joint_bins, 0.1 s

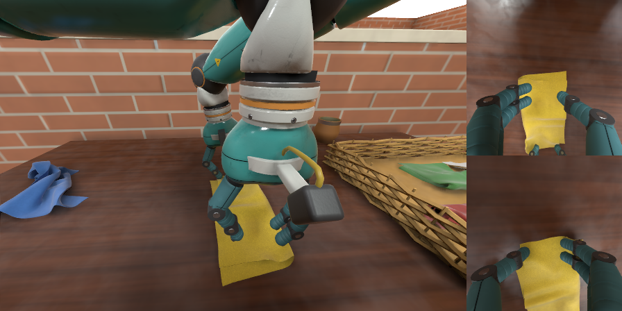R joints 99 10 -105 46 -76 73 -41, 543 7 21, 2 -16 -99, 9 -98 16, 47, tips 0 -31 145, 12 33 147, -12 33 147. L joints 87 26 -77 108 79 -88 14, 332 -34 77, 0 1 -100, -9 100 1, 39, tips 0 29 145, 12 -27 147, -12 -27 147. Torso joints 479. Base. Head 0 29. Camera 199 0 260, 88 0 -48, 0 -100 0

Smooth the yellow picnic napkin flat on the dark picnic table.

128 128 128 128 128 128 128 104 128 127 128 128 128 128 128 128 128 128 128 128 128 128 128 128 79 128 128 128 128 128 128 128 128 128 128 128 128 128 128 128
